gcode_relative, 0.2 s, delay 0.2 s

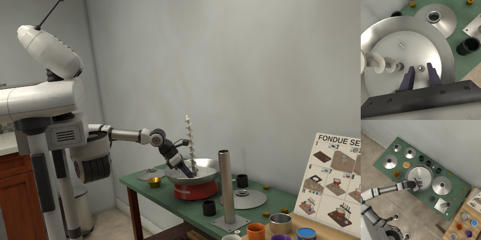R 622 263 111, 54 -7 -84, -13 -99 0, 32. Base. Camera 343 -1229 652, 17 97 -19, 97 -19 -11

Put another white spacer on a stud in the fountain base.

G91 G1 X10.6 Y-5.2 Z20.1 A0.1 B0.1 C7.8 S34.9
